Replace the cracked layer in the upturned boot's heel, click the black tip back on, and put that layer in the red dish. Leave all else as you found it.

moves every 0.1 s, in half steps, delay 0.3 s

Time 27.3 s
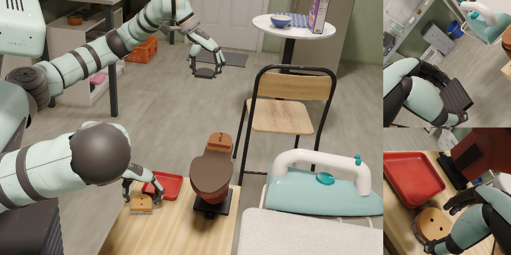C530 R478663438500600500600500507055t513506604i518573605m503574605e470583372 L514600496500600500402500520043t512489604i517434606m503434605e448599543

Rt500505500i500495500m500495500
Rt500499500i500499500m500495500
Rt500501500m500500501 Lt500481497
R498498498t500507500i500496500m500499500
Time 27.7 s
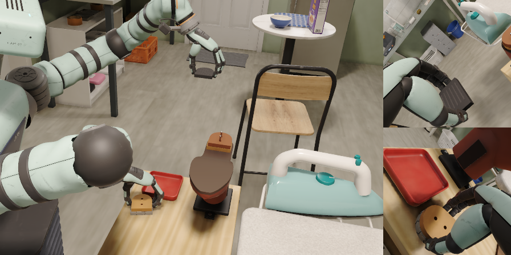C530 R478663438500600500600500507047t513509605i518569605m503569605e470584372 L514600496500600500402500520043t512489604i517434606m503434605e448599543

Rt501514498i500492499m500498499
Rt501517498i500490499m500496499
Rm500495499
Ri499489499m500494499
hold
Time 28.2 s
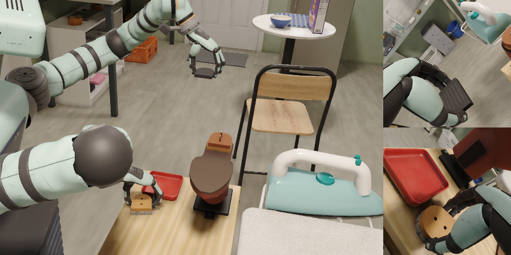C530 R478664438500600500600500507045t513511604i518568605m503569605e470584372 L514600496500600500402500520043t512489604i517434606m503433605e448599543

R498494498t501516498
R498478498
R500456500500502500500
R503428506500504500500
R507408511500506500500
R512400517500508500500
